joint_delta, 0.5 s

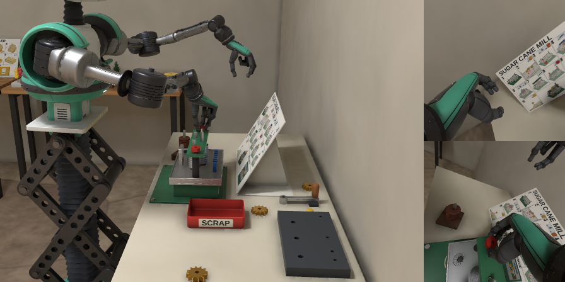R joints 79 19 -94 101 57 -52 35, 417 125 182, -2 1 -100, 58 82 0, 21, tips 11 21 124, 24 58 126, 5 57 126, -10 43 56, -22 42 51. L joints 66 64 -48 95 65 -75 24, 562 350 335, 0 0 -100, -100 1 0, 38, tips 16 -20 124, 24 -73 126, 6 -73 125, -10 -40 66, -22 -40 59. Torso joints 339. Base. Camera 538 -1520 692, -5 94 -33, 100 5 0

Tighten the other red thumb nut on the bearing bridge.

R461445519525309278871485t510532490i496483493m500486493r500500500l500500500 L501500500501499499501500t500500500m500500500r500500500l500500500 B500500500
